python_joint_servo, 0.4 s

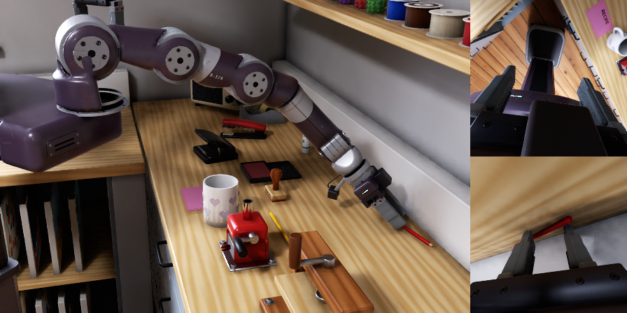R joints 39 99 0 37 100 -26 -72, 504 -669 18, 17 -69 -70, 97 23 0, 43. L joints -40 4 0 121 0 55 41, 287 -5 398, 0 0 -100, 0 -100 0, 94. Torso joints 871. Camera -677 -944 645, 79 48 -38, 52 -86 0
right.servo_j([0.675, 1.730, 0.002, 0.650, 1.744, -0.455, -1.263])
right.gripper.move(0.043)
left.servo_j([-0.707, 0.062, 0.003, 2.117, -0.001, 0.961, 0.707])
left.gripper.move(0.094)
torso.move(0.871)

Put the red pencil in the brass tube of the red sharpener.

right.servo_j([0.693, 1.467, 0.318, 0.768, 1.377, -0.444, -0.861])
right.gripper.move(0.035)
